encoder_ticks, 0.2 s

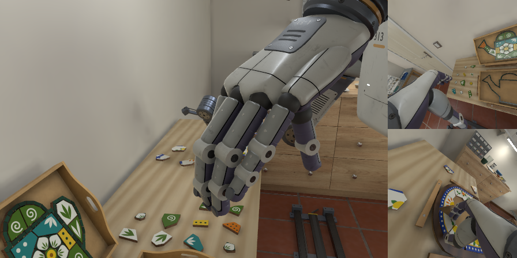R joints 13 24 24 78 -21 -98 83, 407 -620 832, 0 0 -100, -44 -90 0, 40, tips 15 20 124, 23 74 125, 6 75 126, -10 41 62, -21 39 58. L joints 94 76 -70 129 70 -97 70, 459 337 1203, 0 0 -100, -92 -39 0, 96, tips 15 12 123, 21 -106 124, 4 -106 125, -13 -107 122, -28 -104 102. Torso joints 782. Base. Camera 530 596 1338, -3 -94 -33, -100 4 -3
2199,2325,2318,2938,1809,931,2995,40,15,20,124,23,74,125,6,75,126,-10,41,62,-21,39,58,3116,2911,1251,3515,2840,939,2848,96,15,12,123,21,-106,124,4,-106,125,-13,-107,122,-28,-104,102,782,0,0,2048

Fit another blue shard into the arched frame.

2200,2326,2318,2943,1809,926,2992,42,15,19,124,23,75,125,6,75,126,-10,41,64,-21,39,59,3116,2911,1251,3515,2840,939,2848,96,15,12,123,21,-106,124,4,-106,125,-13,-107,122,-28,-104,102,782,0,0,2048
